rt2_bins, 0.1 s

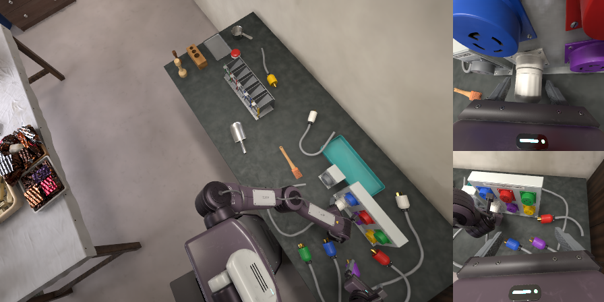R 442 -247 280, 63 23 -75, 34 -94 0, 110. L 557 7 60, 52 43 -74, 8 -88 -46, 74. Base. Camera 170 75 1393, 2 33 -94, 89 -44 -13

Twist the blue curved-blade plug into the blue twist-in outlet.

0 128 128 128 128 128 128 0 128 128 128 128 128 128 84 128 128 128
